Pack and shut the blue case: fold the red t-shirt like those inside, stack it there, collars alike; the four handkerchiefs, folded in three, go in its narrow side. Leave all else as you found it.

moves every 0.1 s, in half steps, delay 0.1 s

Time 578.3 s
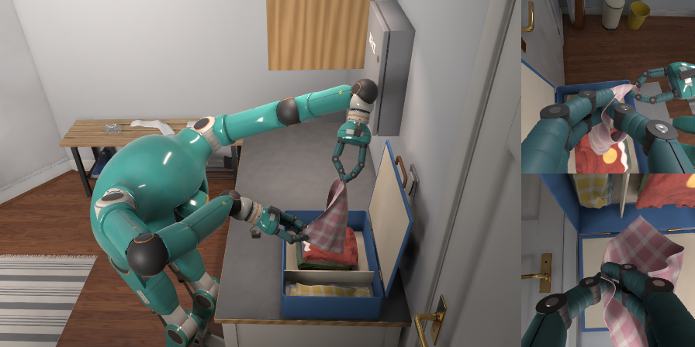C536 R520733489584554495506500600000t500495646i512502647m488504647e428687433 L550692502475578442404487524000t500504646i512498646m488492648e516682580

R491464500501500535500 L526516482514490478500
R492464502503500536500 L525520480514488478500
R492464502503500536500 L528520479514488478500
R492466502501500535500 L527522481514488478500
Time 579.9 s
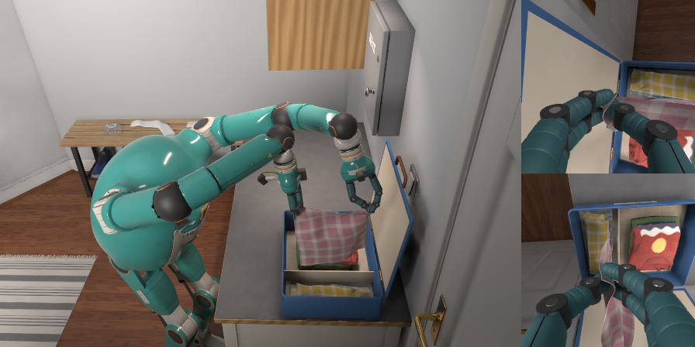C536 R515711493517599499506500600000t500495646i512501647m488504647e442670457 L565709489532589467406533500000t500503646i512498646m488492648e512682571

hold
hold
hold
hold
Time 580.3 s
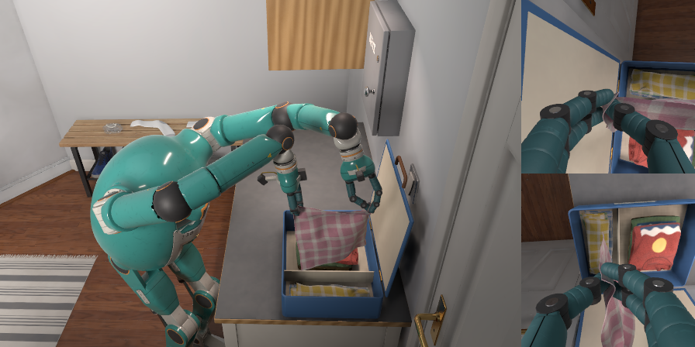C536 R515711492517599499506500600000t500495646i512501647m488504647e442670457 L565709489532589467406533500000t500503646i512498646m488492648e513682571

hold
hold
hold
hold
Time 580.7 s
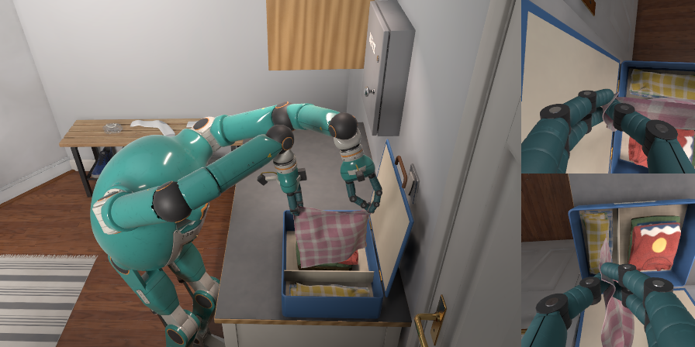C536 R515711492517599499506500600000t500495646i512501647m488504647e442670457 L565709490532589467406533500000t500503646i512498646m488492648e513682571

hold
hold
hold
hold
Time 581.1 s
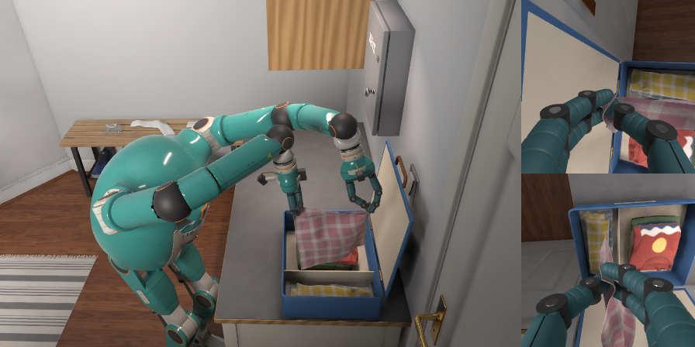C536 R515711492517599499506500600000t500495646i512501647m488504647e442670457 L565709490532589467406533500000t500503646i512498646m488492648e513682571

hold
hold
hold
hold
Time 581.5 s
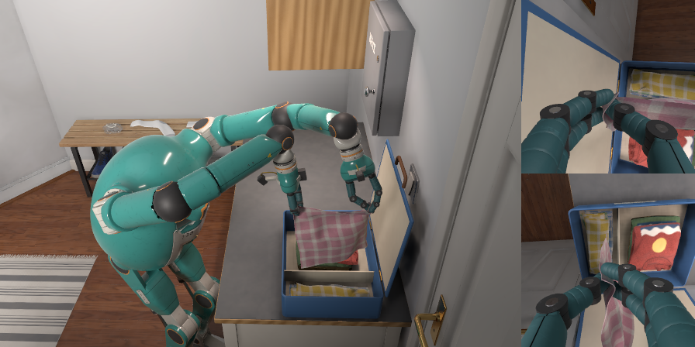C536 R515711492517599499506500600000t500495646i512501647m488504647e442670457 L565709490532589467406533500000t500503646i512498646m488492648e513682571

hold
hold
hold
hold
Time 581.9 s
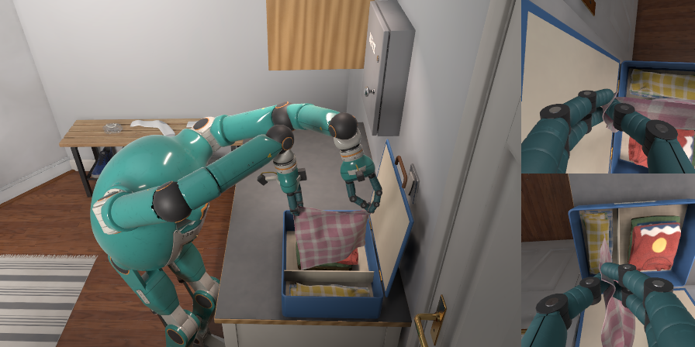C536 R515711492517599499506500600000t500495646i512501647m488504647e442670457 L565709490532589467406533500000t500503646i512498646m488492648e513682571

hold
hold
hold
hold
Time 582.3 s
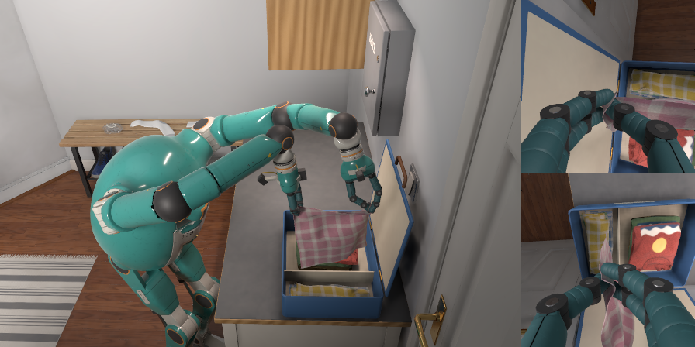C536 R515711492517599499506500600000t500495646i512501647m488504647e442670457 L565709489532589467406533500000t500503646i512498646m488492648e513682571

hold
hold
hold
hold
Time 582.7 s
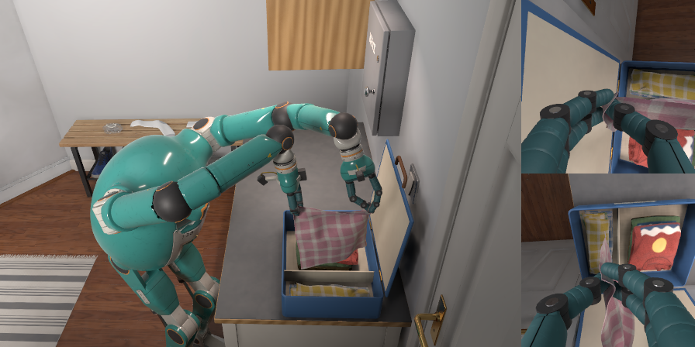C536 R515711492517599499506500600000t500495646i512501647m488504647e442670457 L565709489532589467406533500000t500503646i512498646m488492648e513682571

hold
hold
hold
hold
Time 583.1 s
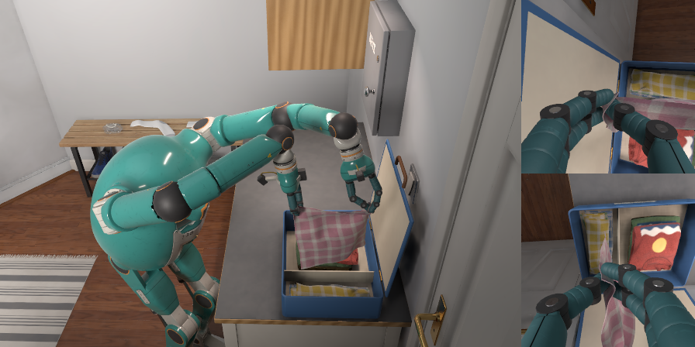C536 R515711492517599499506500600000t500495646i512501647m488504647e442670457 L565709489532589467406533500000t500503646i512498646m488492648e513682571

hold
hold
hold
hold
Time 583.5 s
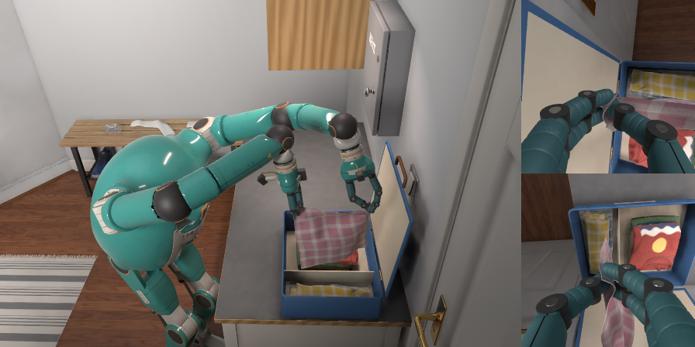C536 R515711492517599499506500600000t500495646i512501647m488504647e442670457 L565709490532589467406533500000t500503646i512498646m488492648e513682571

hold
hold
hold
hold
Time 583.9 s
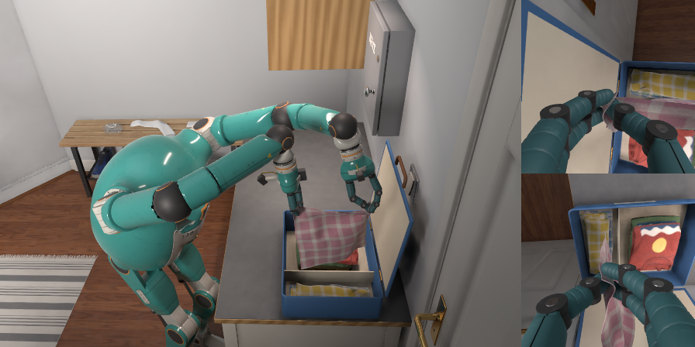C536 R515711492517599499506500600000t500495646i512501647m488504647e442670457 L565709490532589467406533500000t500503646i512498646m488492648e513682571

hold
hold
hold
hold
hold
